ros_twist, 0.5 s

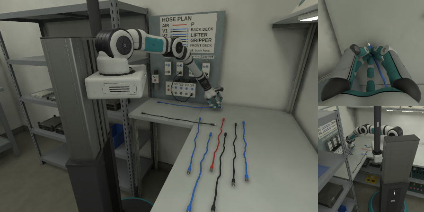R 670 491 40, 52 -8 -85, -84 12 -53, 13, tips 0 -14 146, 12 -4 145, 10 11 147, -10 11 146, -11 -4 146. Base. Camera 224 -713 530, 1 93 -37, 100 -2 -2

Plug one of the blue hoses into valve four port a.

twist: {linear: {x: -0.019, y: 0.009, z: 0.086}, angular: {x: 0.00, y: 0.00, z: 0.00}}
gripper: {position: 0.000}
thumb: {thumb_x: 0.000, thumb_y: 0.008, thumb_z: -0.002}
index: {index_x: -0.007, index_y: 0.001, index_z: -0.003}
middle: {middle_x: -0.005, middle_y: -0.005, middle_z: -0.002}
ring: {ring_x: 0.005, ring_y: -0.005, ring_z: -0.002}
little: {little_x: 0.006, little_y: 0.001, little_z: -0.004}
cmd_vel: {linear: {x: 0.000, y: 0.000}, angular: {z: 0.000}}
